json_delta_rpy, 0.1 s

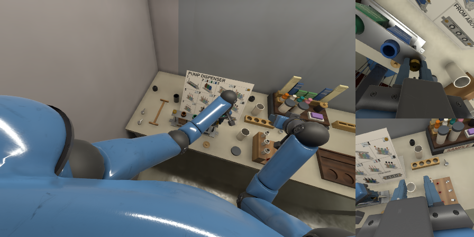R 541 -311 1124, 71 -3 -70, -4 -100 0, 40. L 565 -78 938, 0 0 -100, 44 -90 0, 25. Base. Head 18 58. Camera 96 21 1653, 50 16 -85, 31 -95 0

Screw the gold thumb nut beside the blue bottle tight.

{"left": {"position": {"x": -0.1, "y": 0.0, "z": 1.0}, "rotation": {"roll": 0.1, "pitch": -0.1, "yaw": -12.7}, "grip": 0.15}}
